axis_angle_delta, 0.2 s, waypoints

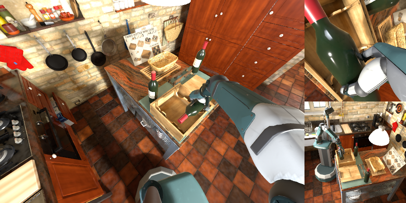R 325 500 1133, 52 -15 -84, -40 83 -40, 69, tips 15 10 125, 22 96 127, 5 92 126. Base. Head 75 55. Camera -41 243 1641, 15 55 -82, 97 -26 0

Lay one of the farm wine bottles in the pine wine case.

position: 0.0 -0.2 -1.9; rotation: -0.33 -0.54 0.78 1.0; gripper: 5.4; thumb: 0.0 3.1 -0.6; index: -0.1 -1.5 0.1; middle: 0.0 -1.7 -0.2
base: 0.0 0.0 0.0
head: -0.1 -0.1
